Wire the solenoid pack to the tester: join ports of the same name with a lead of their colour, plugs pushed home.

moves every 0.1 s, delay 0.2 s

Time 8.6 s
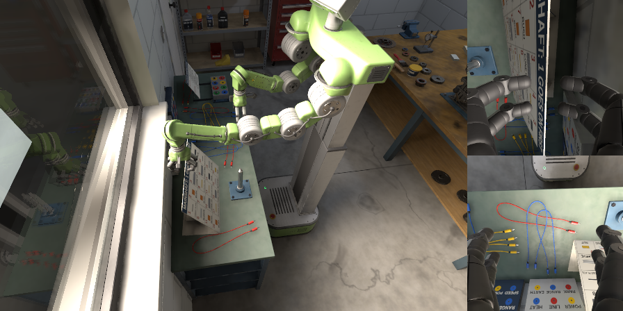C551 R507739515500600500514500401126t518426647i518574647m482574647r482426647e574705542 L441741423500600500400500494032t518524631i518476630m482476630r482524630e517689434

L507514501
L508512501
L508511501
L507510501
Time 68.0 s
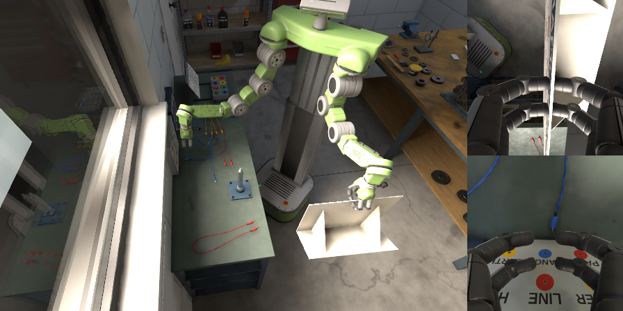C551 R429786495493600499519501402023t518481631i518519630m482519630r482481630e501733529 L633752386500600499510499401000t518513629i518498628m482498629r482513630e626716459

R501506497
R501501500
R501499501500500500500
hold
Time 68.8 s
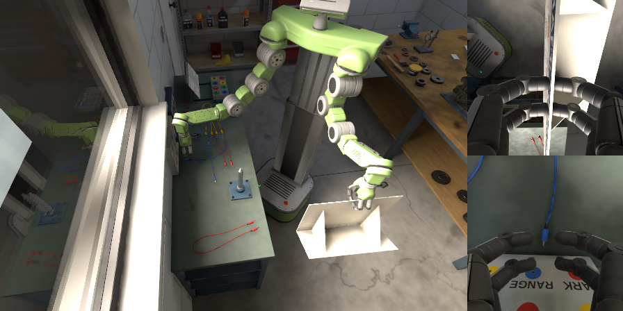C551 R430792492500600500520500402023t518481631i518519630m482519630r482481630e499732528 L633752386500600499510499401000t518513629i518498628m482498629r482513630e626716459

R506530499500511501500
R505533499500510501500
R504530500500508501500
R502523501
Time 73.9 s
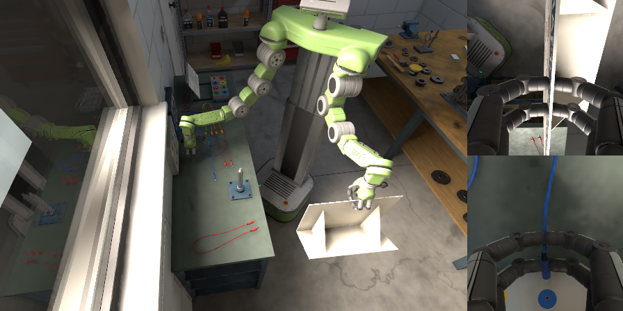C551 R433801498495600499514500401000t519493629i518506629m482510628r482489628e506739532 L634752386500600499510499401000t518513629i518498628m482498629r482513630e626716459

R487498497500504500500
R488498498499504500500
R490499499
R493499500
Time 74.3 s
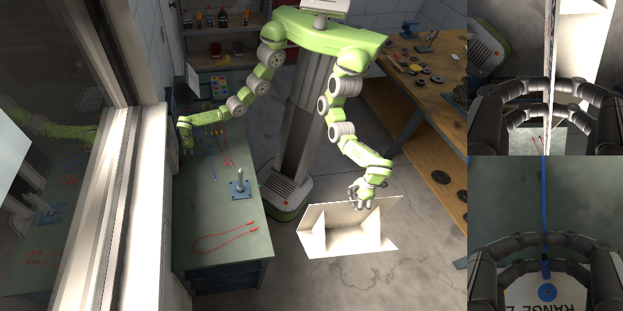C551 R429801497495600500509500400000t519493629i518506629m482510628r482489628e501736530 L633752386500600499510499401000t518513629i518498628m482498629r482513630e626716459

R494499500500500500500
R495499500
R494497500
R495498500
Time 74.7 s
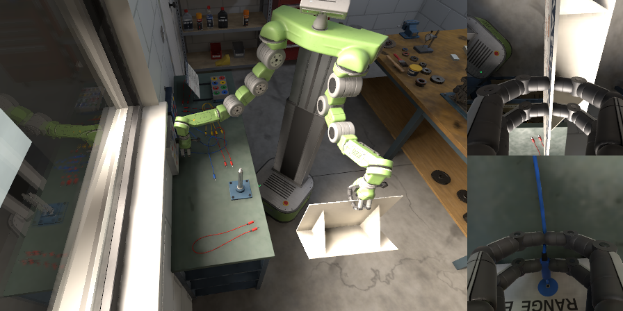C551 R426801496496600499508500400000t519493629i518506629m482510628r482489628e498734529 L634752386500600499510499401000t518513629i518498628m482498629r482513630e626716459

R494497500
R494497500
R493497500m500471477
R492497500
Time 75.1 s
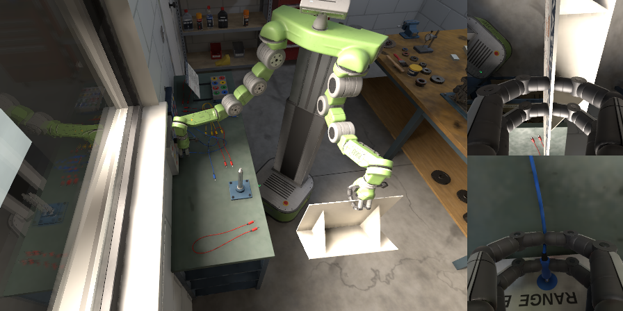C551 R424801496496600499508500400000t519493629i518506629m482510628r482489628e496732529 L634752386500600499510499401000t518513629i518498628m482498629r482513630e626716459

R492498500
R491497500r500529477
R490496499t500520484
R488496499
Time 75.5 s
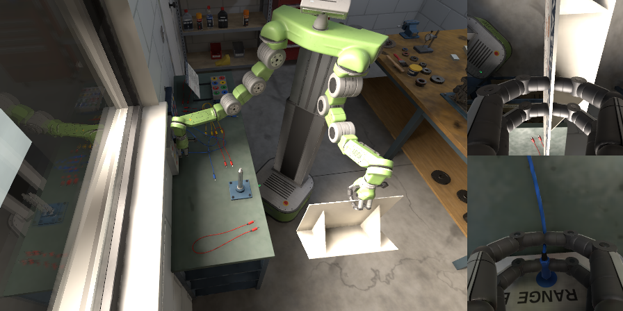C551 R422801496496600499508500400000t519493629i518506629m482510628r482489628e494730528 L634752386500600499510499401000t518513629i518498628m482498629r482513630e626716459

hold
hold
hold
R493497500
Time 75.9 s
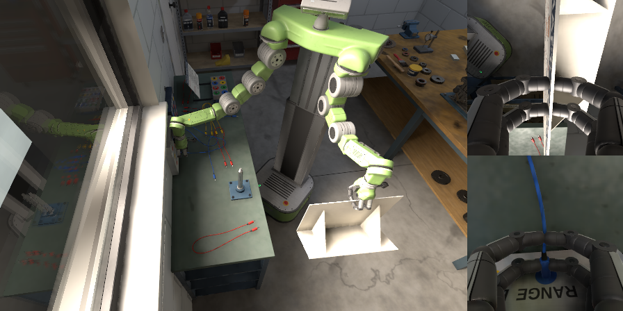C551 R421801496496600499508500400000t519493629i518506629m482510628r482489628e493729528 L634752386500600499510499401000t518513629i518498628m482498629r482513630e626716459

R498497501
R503498502
R503498502
R503498501
hold
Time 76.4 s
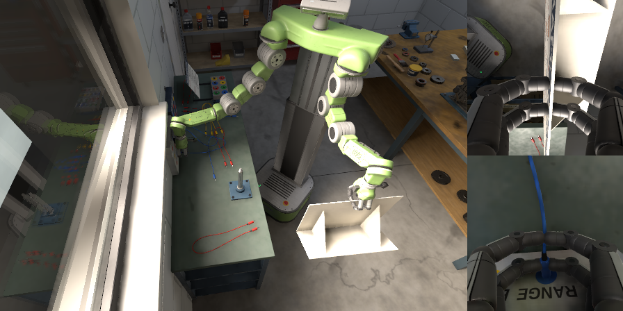C551 R421801496495600499508500400000t519493629i518506629m482510629r482489628e495731528 L633752386500600499510499401000t518513629i518498628m482498629r482513630e626716459

hold
Rt499520484i500470474r500529477
Rt499513490i500478483m500479485r500522485
Rt500499497i500497495m500495496r500506496
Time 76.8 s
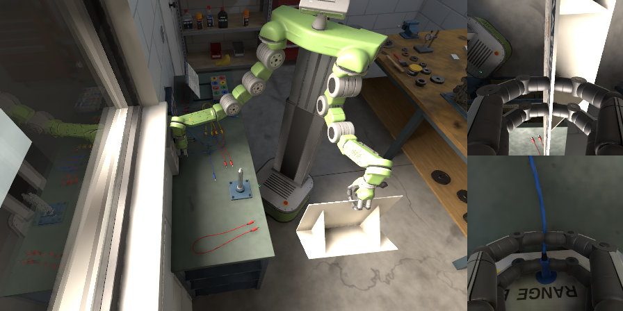C551 R422800496496600499508500400000t519493629i518506629m482510629r482489629e495731528 L633752386500600499510499401000t518513629i518498628m482498629r482513630e626716459

Rt500489501i500512501m500508501r500493501
Rt500488502i500515502m500509502r500492502
Rt500489503i500515503m500510502r500491502
Rt500496501i500506501m500505501r500496501
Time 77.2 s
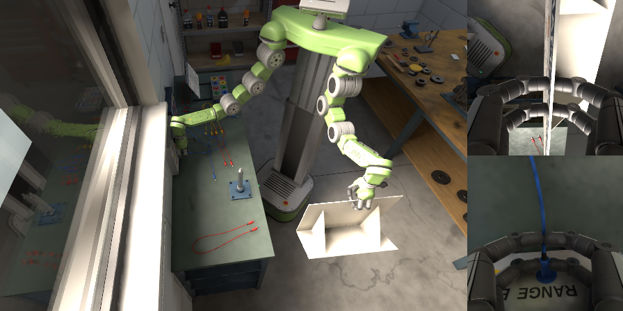C551 R422800496496600499508500400008t519487629i518511629m482514629r482486629e495731528 L633752386500600499510499401000t518513629i518498628m482498629r482513630e626716459

Rm500501500
Rr500501500
Rt500501500i500499500
hold
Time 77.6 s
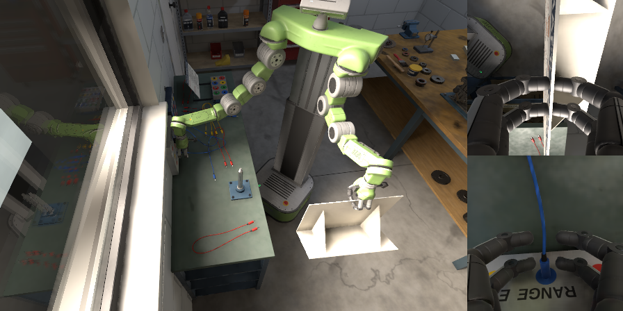C551 R422800496495600499508500400024t519480631i518520631m482520631r482480631e495731528 L634752386500600499510499401000t518513629i518498628m482498629r482513630e626716459

R502497502
R503493502 Lt500490495
R505486501500499500500
R508480500500498500500
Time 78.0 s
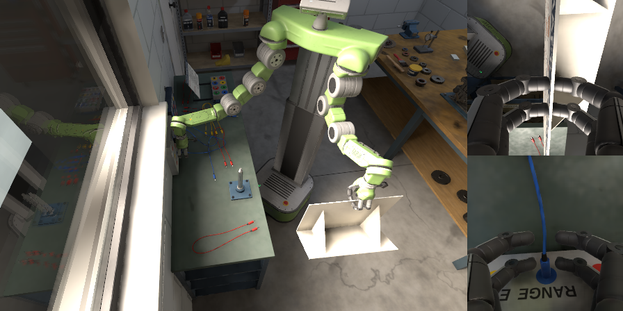C551 R422799496495600499508500400022t519481631i518519631m482520631r482481631e496731529 L633752386500600499510499401000t518513629i518498629m482498629r482513630e626716459

R516477500500493500500
R526478498500487499500
R538482496500479499500
R547487494501473499500
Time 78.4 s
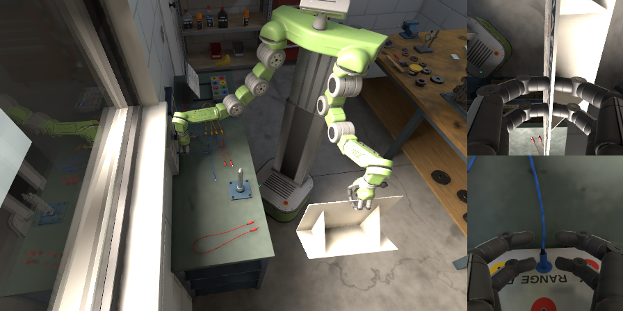C551 R430790495495600498521499402022t519481631i518519631m482520631r482481631e501734530 L633752386500600499510499401000t518513629i518498629m482498629r482513630e626716459

R555494492501467499500
R559498491501464498500
R561501490501463498500
R561501490501463498500
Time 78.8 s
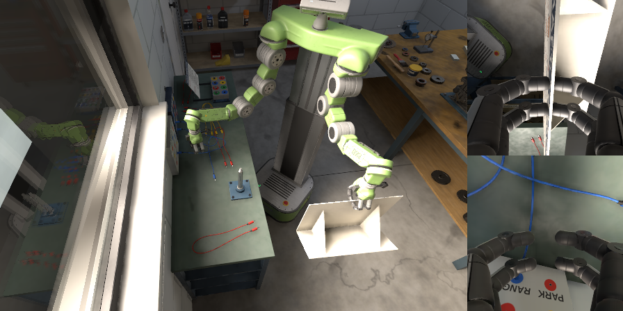C551 R453787491497600498563500422022t519481631i518519631m482520631r482481631e516740533 L634752386500600499510499401000t518513629i518498629m482498629r482513630e626716459

R562501491502463498500
R561501491502463499500
R559502491501464499500
R556504492501466498500
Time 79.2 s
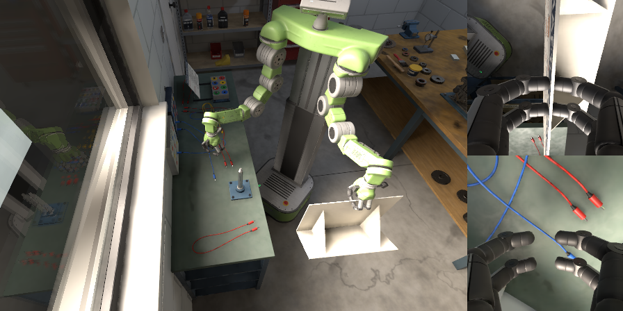C551 R474787488498600499591501458022t519481631i518519631m482520631r482481631e532743538 L634752386500600499510499401000t518513629i518498629m482498629r482513630e626716459

R547506494501472499500
R536508495501478499500
R522509497500486499500
R512508499500493499500
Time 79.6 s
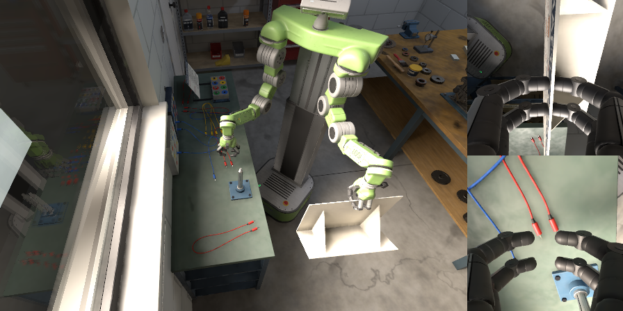C551 R494789484499600500600501497022t519481631i518519631m482520631r482481631e541743544 L634752386500600499510499401000t518513629i518498629m482498629r482513630e626716459

hold
R501501501
hold
hold
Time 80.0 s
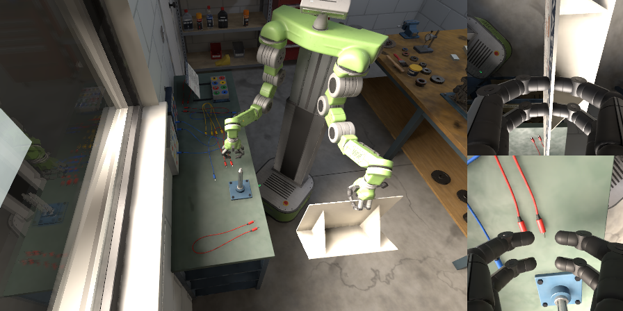C551 R497792484500600500600500503022t519481631i518519631m482520631r482481631e542744545 L634752386500600499510499401000t518513629i518498629m482498629r482513630e626716459

hold
hold
R499500502500499500500
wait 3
R499505504499497500500
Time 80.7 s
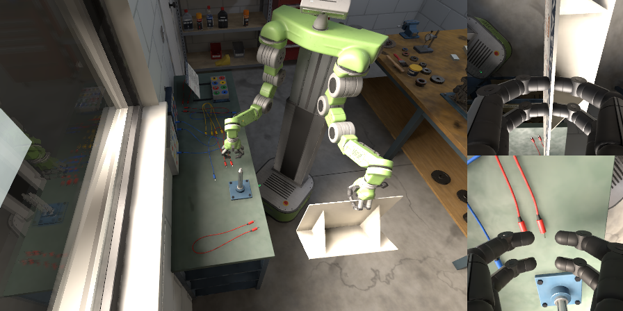C551 R497792484500600500600500504022t519481631i518519631m482520631r482481631e542744545 L634752386500600499510499401000t518513629i518498629m482498629r482513630e626716459

R498512507499493500500
R496523512500488500500
R494531514500485500500
R494533514499486500500
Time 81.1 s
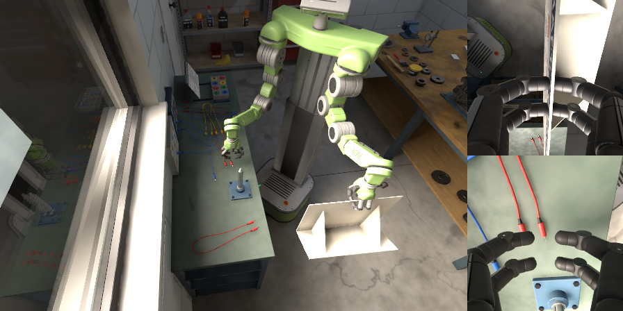C551 R496797486500600500599500513022t519481631i518519631m482520631r482481631e543745547 L634752386500600499510499401000t518513629i518498629m482498629r482513630e626716459

R496529511499489500500
R500523507500494500500
R503517504
R506510503
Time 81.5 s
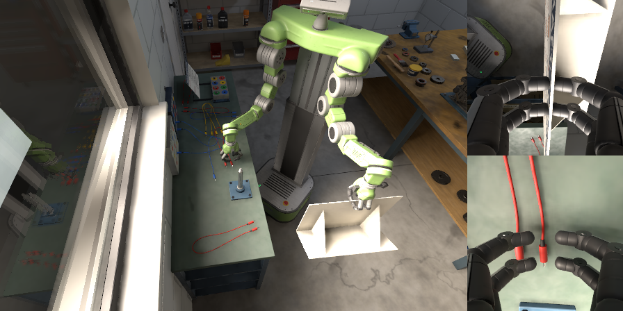C551 R494809490501600500596499529022t519481631i518519631m482520631r482481631e544748549 L634752386500600499510499401000t518513629i518498629m482498629r482513630e626716459

R507506503
R507504503
R507505504
R505504503
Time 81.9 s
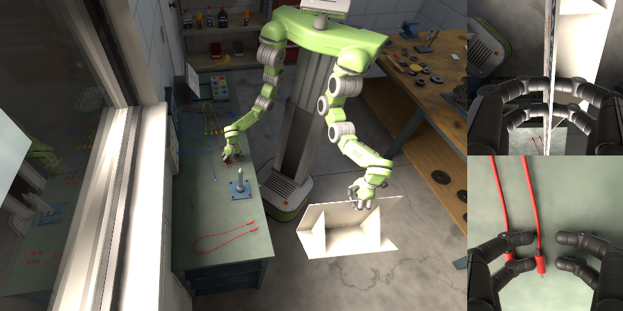C551 R497812491500600500596500529022t519481631i518519631m482520631r482481631e546748551 L634752386500600499510499401000t518513629i518498629m482498629r482513630e626716459

R502502502
hold
hold
Rt500504500i500495500m500495500r500505500
hold
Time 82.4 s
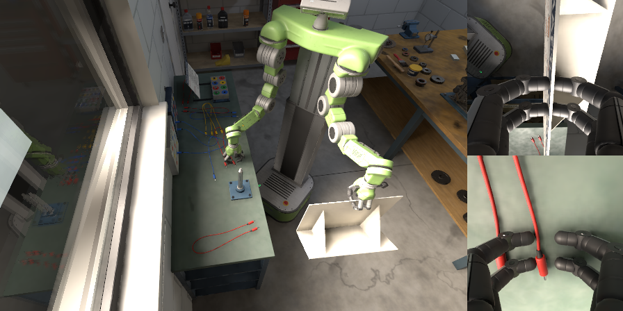C551 R498813491500600500596500529022t519481631i518519630m482519630r482481631e547748551 L634752386500600499510499401000t518513629i518498629m482498629r482513630e626716459

Rt500504500i500495500m500495500r500505500
R500502501t500503500i500495500m500495500r500505500
Rt500503500i500496500m500495500r500505500
Rt500503501i500496501m500500501r500500501
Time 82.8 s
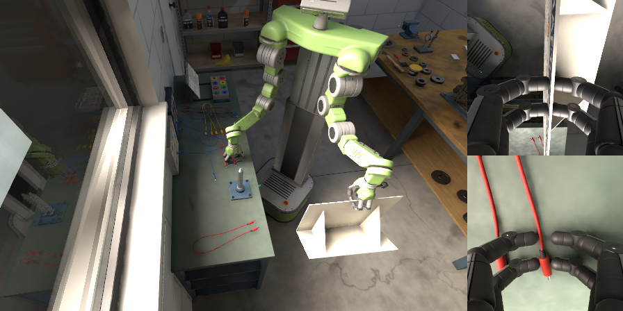C551 R498813491500600500596500529011t519486630i518513630m482514630r482487630e547748551 L634752386500600499510499401000t518513629i518498629m482498629r482513630e626716459

Rt500503500i500496500r500499500
Rt500504500i500495500m500501500
Rt500504500i500495500
Ri500496501
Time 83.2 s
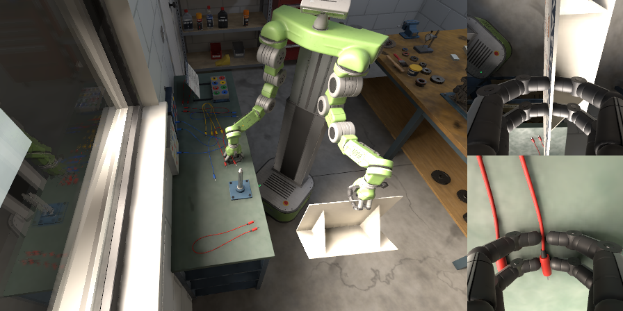C551 R498813491500600500596500529002t519490630i518508630m482513630r482487630e546748551 L634752386500600499510499401000t518513629i518498629m482498629r482513630e626716459

Rt500504500i500495500
Ri500495500
Rt500503497i500493496m500493497r500507497
Rt500512491i500481486m500480488r500520488
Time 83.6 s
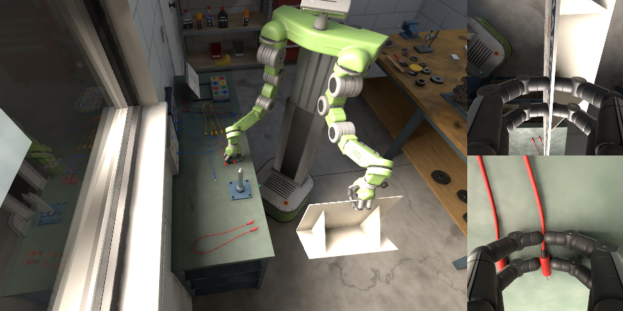C551 R498813491500600500596500529000t519491631i518507631m482514630r482486630e546748551 L634752386500600499510499401000t518513629i518498629m482498629r482513630e626716459

Rt500519484i500471474m500471478r500529478
Rt500521483i500470472m500471475r500530475
Ri500470473m500471476r500529476
Rt499519485m500471477r500529477
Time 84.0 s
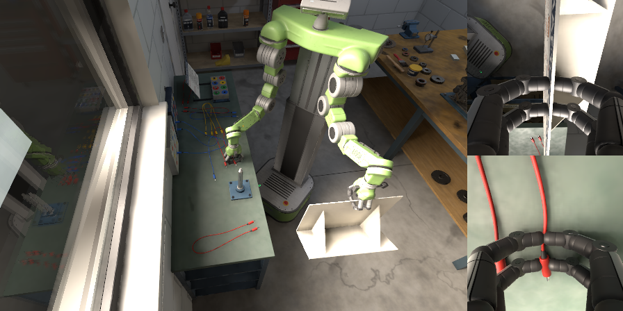C551 R498813491500600500596500529000t519493629i518505629m482510629r482489629e546748551 L634752386500600499510499401000t518513629i518498629m482498629r482513630e626716459

Ri500471475
hold
Rt500519484i500470473
R500500502t500520484
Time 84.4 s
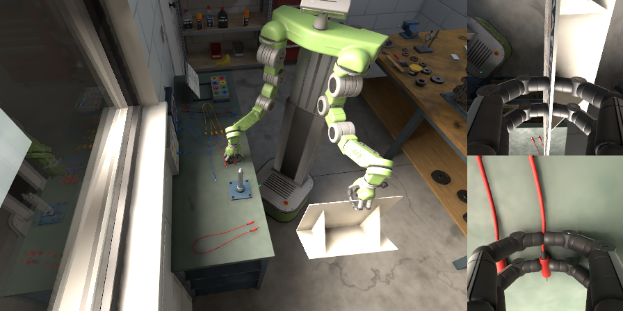C551 R498813491500600500596500529000t518494629i518505629m482510628r482489628e546748551 L634752386500600499510499401000t518513629i518498629m482498629r482513630e626716459

R500497502
R500493502499501500500r500530477
R499486502498504500500t500520483i500469472 Lt500490493m500516486r500482487
R499479504498509499500
R498472506497514499500
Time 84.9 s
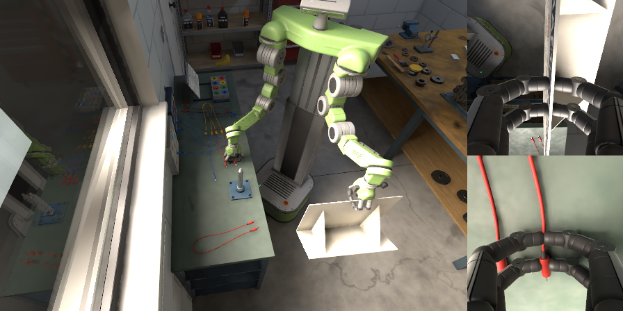C551 R498811491500600499596500528000t519494630i518505630m482510628r482489628e547748552 L634752386500600499510499401000t518513629i518498629m482498629r482513630e626716459

R497466508495521500500i500469471m500470476e506492506
R496460510494528500500
R495457513493534500500
R495455515492539501500
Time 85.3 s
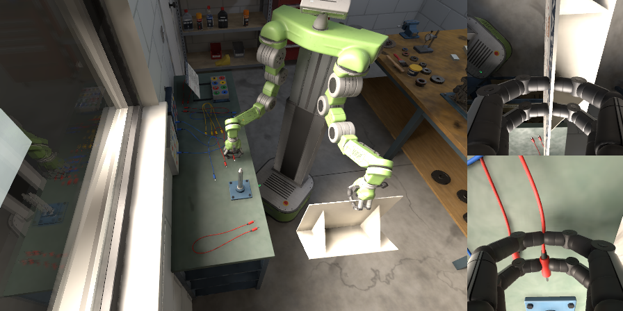C551 R497799494500600494600500504000t519494630i518505630m482510628r482489628e550745555 L634752386500600499510499401000t518513629i518498628m482498629r482513629e626715459

R495453515491541503500
R496451514490541505500
R496449514490539507500
R496447514489536510500
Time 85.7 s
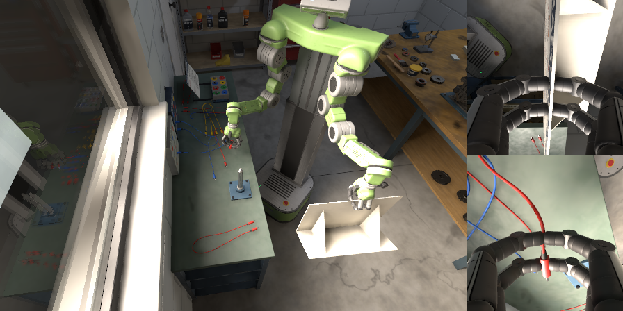C551 R495780499490598484587500451000t519494630i518505630m482510629r482489628e555744559 L634752386500600499510499401000t518513629i518498628m482498629r482513629e626715459

R496445514489533513500
R497443513490530516500
R497441512490527519500
R497439512491525521500
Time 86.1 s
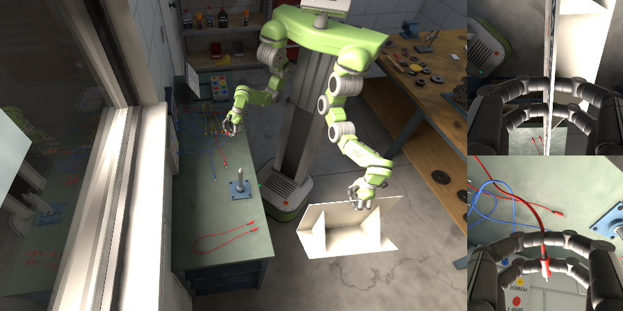C551 R493758504466592479553500415000t519494630i518505630m482510629r482489628e559742565 L634752386500600499510499401000t518513629i518498628m482498629r482513629e626715459

R497438512493524522500
R497438511495524523500
R496438510497522522500
R496438509499519521500
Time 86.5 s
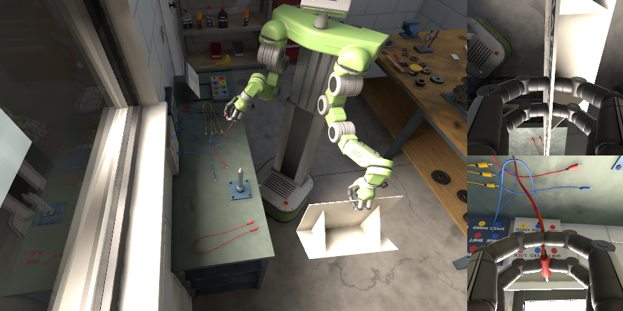C551 R491732509434574487520500402000t519494630i518505630m482510629r482489628e553737568 L634752386500600499510499401000t518513629i518498628m482498629r482513629e626715459

R497437508501515519500
R497437507502512516500
R497436507502508513500e494488457
R498436507502505511500e495493445
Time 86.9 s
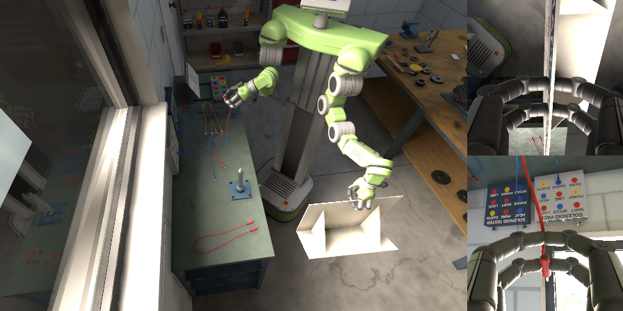C551 R489706512415553505494500400000t519494630i518505630m482510629r482489628e548727561 L634752386500600499510499401000t518513629i518498628m482498629r482513629e626715459

R498436506502502509500e496491438
R498435506502500508500e498483433
R498435506502500507500e498476429
R498435506502500507500e500469427 Le500499500
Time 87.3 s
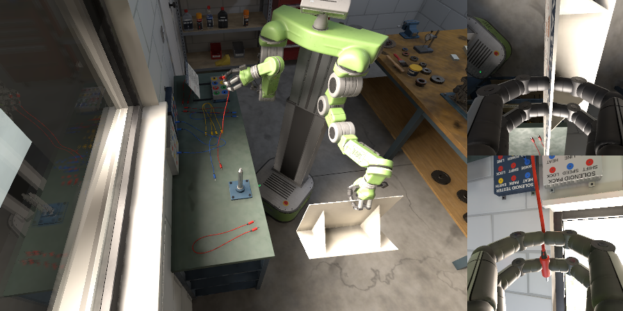C551 R488680515409541511488500401000t519494630i518505630m482510629r482489628e546723537 L634752386500600499510499401000t518513629i518498628m482498629r482513629e626716459

R498437506502500508500e501463433
R499442506501500507500e502461444
R499449505501499506500e502462460
R498458505502499506500r500530476e502469475
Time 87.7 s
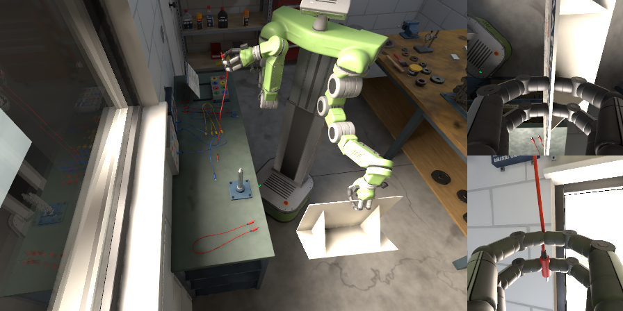C551 R487654517406533512487500401000t519494630i518505630m482510629r482489628e546708510 L634752386500600499510499401000t518513629i518498628m482498629r482513629e626716459

R498468505
R498478503501500503500e500484486
R499487502
hold
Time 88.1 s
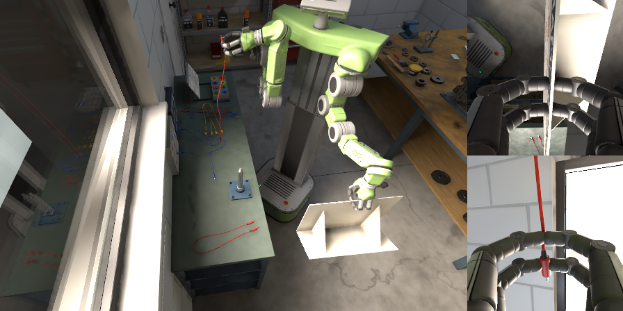C551 R487638518405527512488500401000t519494630i518505630m482510628r482489628e546697501 L634752386500600499510499401000t518513629i518498628m482498629r482513629e626715459

hold
R500500502500500501500
hold
R499499503
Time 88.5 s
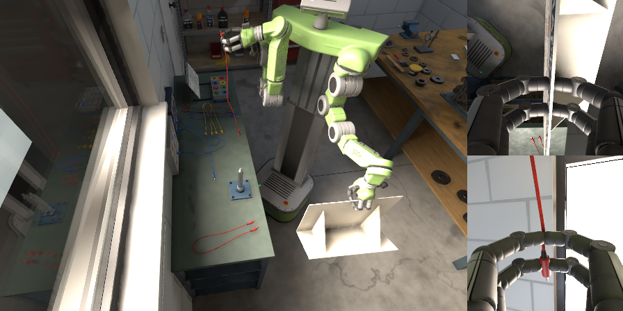C551 R486636517404526512488500401000t519494630i518505630m482510628r482489628e547696500 L634752386500600499510499401000t518513629i518498628m482498629r482513629e626715459

R499499503
hold
hold
hold
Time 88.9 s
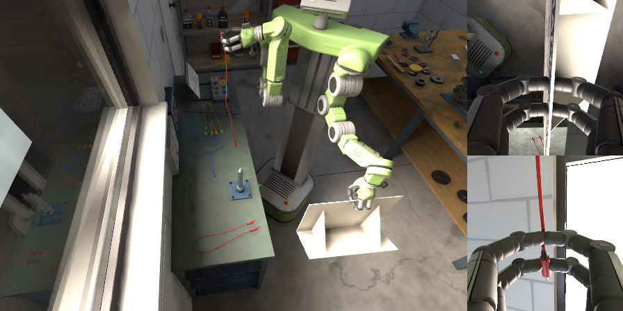C551 R486636518404525512488500401000t519494630i518505630m482510628r482489628e546696500 L634752386500600499510499401000t518513629i518498628m482498629r482513629e626715459

hold
hold
hold
hold
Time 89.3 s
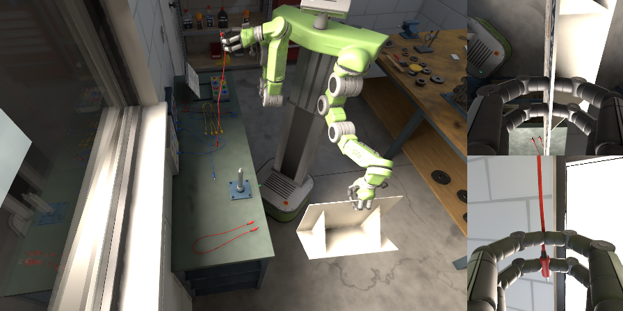C551 R486636518404525512488500401000t519494630i518505630m482510628r482489628e546696500 L634752386500600499510499401000t518513629i518498628m482498629r482513629e626715459

hold
R500500502
hold
hold
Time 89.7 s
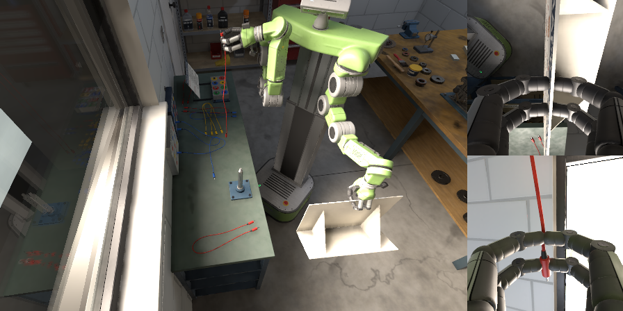C551 R486636518404525512488500401000t519494630i518505630m482510629r482489628e547696500 L634752386500600499510499401000t518513629i518498628m482498629r482513629e626715459

hold
hold
hold
hold
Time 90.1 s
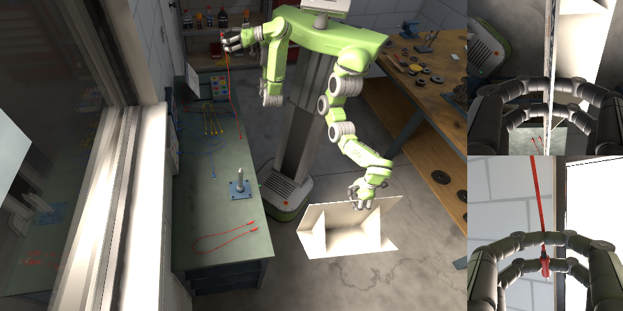C551 R486636518404525512488500401000t519494630i518505630m482510628r482489628e547696500 L634752386500600499510499401000t518513629i518498628m482498629r482513629e626715459

hold
hold
hold
hold
